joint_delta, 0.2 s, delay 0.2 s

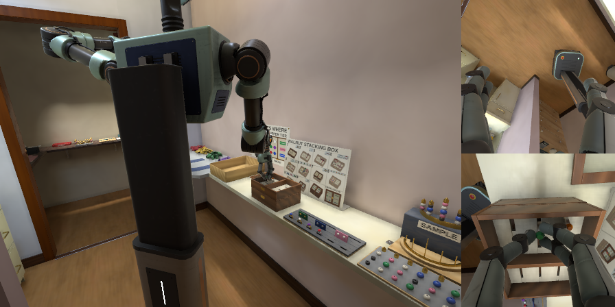R joints 25 -6 63 -9 -89 43, 547 -199 116, -1 -6 -100, 76 -65 4, 3, tips 0 -11 146, 12 10 146, -12 8 147. L joints 12 115 104 -63 96 -77, 385 489 612, 0 0 -100, 0 -100 0, 126, tips 0 75 145, 12 -74 147, -12 -74 147. Torso joints 935. Base. Camera -590 -383 569, 91 31 -26, 31 -95 -5

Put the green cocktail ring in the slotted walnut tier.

R509500475499508503497t500505498i500496498m500499499 L499500500500499500500 B500500500
